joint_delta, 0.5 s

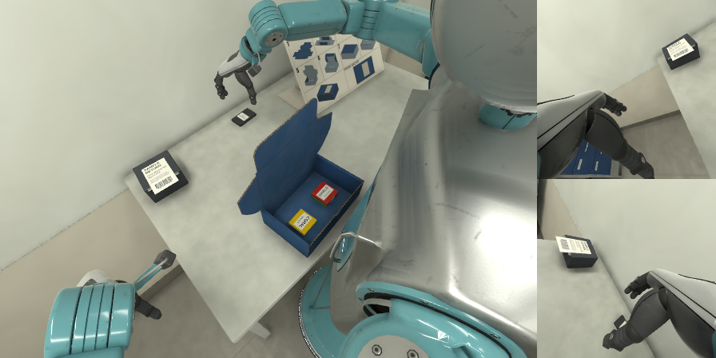R joints 80 48 -70 108 54 -78 52, 543 -203 221, 1 0 -100, 99 10 1, 80, tips 15 -1 124, 21 95 125, 4 95 125. L joints 65 78 -60 131 54 -75 60, 438 328 202, 0 1 -100, -100 -10 0, 96, tips 15 12 123, 21 -105 125, 4 -106 126. Torso joints 359. Base. Camera 138 260 675, 34 -46 -82, -87 -48 -10

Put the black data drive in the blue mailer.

R425484487303424611494501t500500500m500500500 L500500500500500499500500t500500500i500499500m500501500 B500500500
